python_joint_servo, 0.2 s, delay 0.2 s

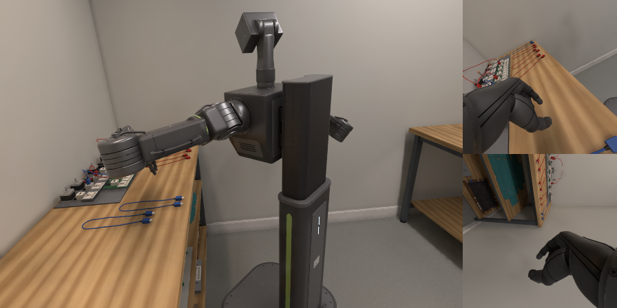R joints -41 42 60 125 71 -57 -64, 360 -528 138, 48 -53 -70, 77 63 5, 13, tips 13 21 104, 13 57 105, 5 37 62, -8 34 55, -18 33 50. L joints 53 85 -62 120 105 -52 -10, 402 268 100, -22 -19 -96, -75 66 4, 17, tips 12 -19 104, 12 -60 105, 5 -37 62, -8 -34 55, -18 -33 50. Torso joints 685. Base. Camera -495 798 526, 63 -69 -36, -75 -65 -6
right.servo_j([-0.707, 0.731, 1.050, 2.182, 1.231, -0.997, -1.123])
right.gripper.move(0.013)
right.move_thumb(0.013, 0.021, 0.104)
right.move_index(0.013, 0.057, 0.105)
right.move_middle(0.005, 0.037, 0.062)
right.move_ring(-0.008, 0.034, 0.055)
right.move_little(-0.018, 0.033, 0.050)
left.servo_j([0.930, 1.484, -1.090, 2.091, 1.837, -0.899, -0.178])
left.gripper.move(0.017)
left.move_thumb(0.012, -0.019, 0.104)
left.move_index(0.012, -0.060, 0.105)
left.move_middle(0.005, -0.037, 0.062)
left.move_ring(-0.008, -0.034, 0.055)
left.move_little(-0.018, -0.033, 0.050)
torso.move(0.685)
base.move(0.000, 0.000, 0.000)

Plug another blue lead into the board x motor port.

right.servo_j([-0.707, 0.731, 1.050, 2.182, 1.230, -0.997, -1.122])
right.move_thumb(0.013, 0.020, 0.104)
right.move_little(-0.018, 0.033, 0.049)
left.servo_j([0.799, 1.708, -1.222, 2.021, 2.456, -0.947, -0.710])
left.move_thumb(0.013, -0.019, 0.104)
left.move_index(0.013, -0.060, 0.105)
left.move_middle(0.005, -0.036, 0.062)
